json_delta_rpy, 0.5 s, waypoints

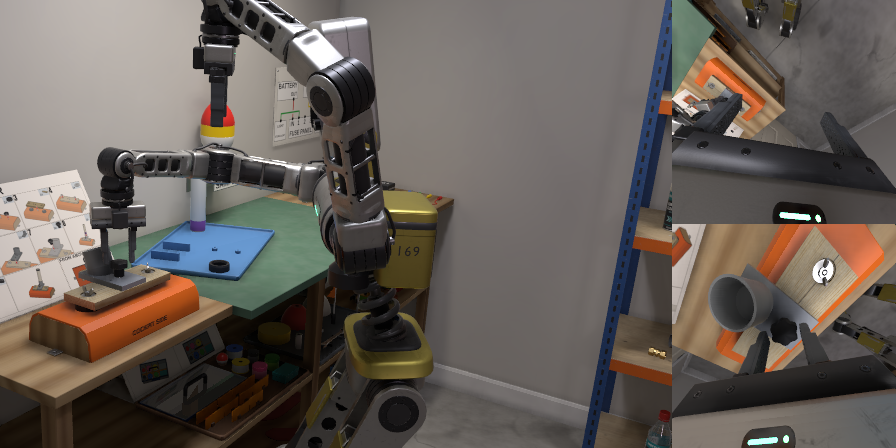R 528 -102 157, -1 1 -100, -96 -29 1, 43. L 308 147 514, 0 0 -100, 0 100 0, 110. Base. Camera 241 1430 696, -11 -95 -28, -99 10 7

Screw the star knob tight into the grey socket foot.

{"right": {"position": {"x": 0.7, "y": -0.3, "z": 12.9}, "rotation": {"roll": 0.1, "pitch": -0.4, "yaw": 64.0}}, "left": {"position": {"x": -0.1, "y": 0.2, "z": 0.0}}}
